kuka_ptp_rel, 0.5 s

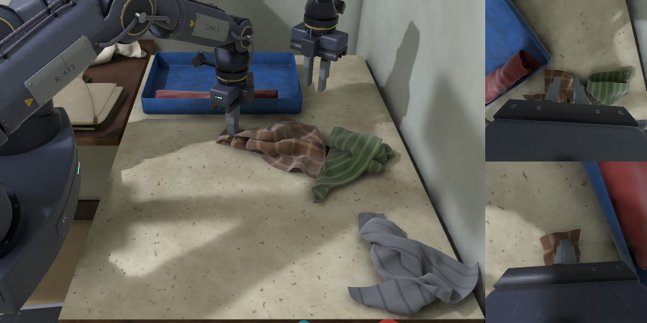R joints -46 85 -7 45 -8 64 84, 484 229 14, 0 0 -100, 57 82 1, 0. L joints 7 63 15 40 -34 79 -127, 667 249 107, 0 0 -100, 71 -70 0, 25. Torso joints 490. Base. Camera 398 -712 611, 9 80 -59, 99 -11 0

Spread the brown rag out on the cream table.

R: PTP_REL {A1 -1.15, A2 -5.54, A3 1.02, A4 5.60, A5 -0.94, A6 0.51, A7 -4.37}
R: GRIP(2.8)
L: PTP_REL {A1 0.63, A2 -1.17, A3 -0.06, A4 2.94, A5 -0.03, A6 -1.61, A7 0.62}
